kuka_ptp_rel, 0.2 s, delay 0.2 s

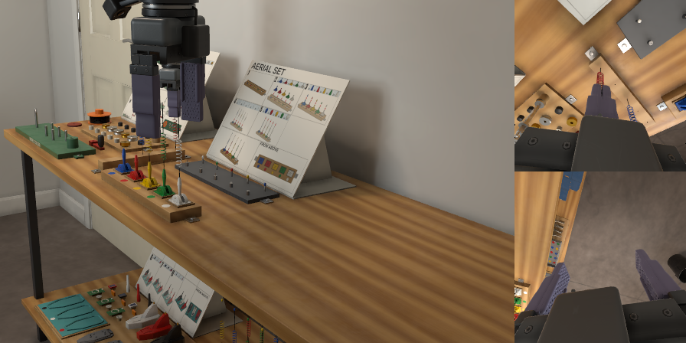R joints 16 0 -3 86 2 -101 1, 522 -226 1100, 0 0 -100, 0 -100 0, 94. L joints -18 77 -67 77 -4 0 94, 36 604 912, 0 0 -100, 15 -99 0, 1. Torso joints 742. Base. Camera 928 -904 1268, -38 88 -29, 92 40 2

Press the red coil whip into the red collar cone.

R: PTP_REL {A1 0.01, A2 0.06, A3 0.06, A4 0.05, A5 -0.02, A6 -0.06, A7 -0.05}
L: PTP_REL {A1 -1.49, A2 4.58, A3 0.01, A4 6.74, A5 1.20, A6 -2.28, A7 1.87}
L: GRIP(0.0)
